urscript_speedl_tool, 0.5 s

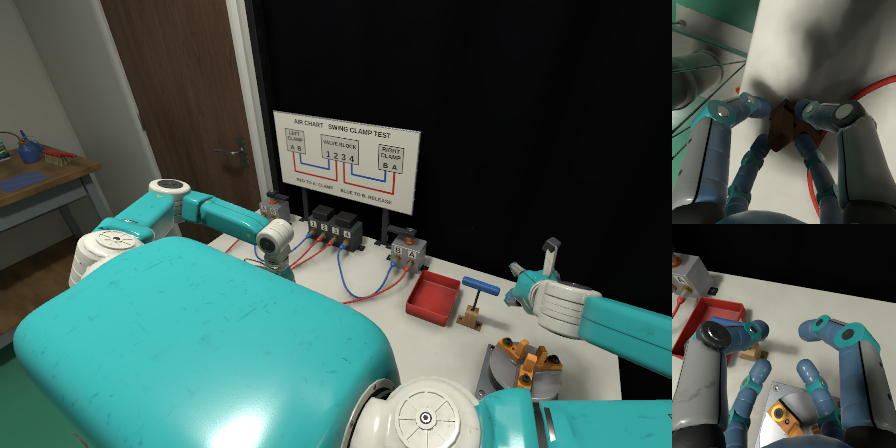R 367 503 512, 23 55 80, 55 60 -58, 37, tips 0 -25 123, 25 0 123, 0 25 123, -25 0 124. L -178 683 658, -9 100 0, -55 -5 83, 31, tips 0 21 124, 23 0 123, 0 -23 123, -23 0 123. Base. Camera 719, -2 55 83, 100 4 0

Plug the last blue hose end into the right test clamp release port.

speedl(in_tool([0.000, 0.000, 0.000, 0.00, 0.00, 0.00]), a=5) # right
rq_move(180) # right
set_thumb([0.000, 0.000, 0.000]) # right
set_index([0.000, 0.000, 0.000]) # right
set_middle([0.000, 0.000, 0.000]) # right
set_ring([0.000, 0.000, 0.000]) # right
speedl(in_tool([0.000, 0.001, 0.000, 0.01, -0.01, 0.02]), a=5) # left
rq_move(230) # left
set_thumb([0.000, -0.017, 0.000]) # left
set_index([-0.015, 0.000, 0.000]) # left
set_middle([0.000, 0.012, 0.000]) # left
set_ring([0.013, 0.000, 0.000]) # left
set_base([0.000, 0.000, 0.000])
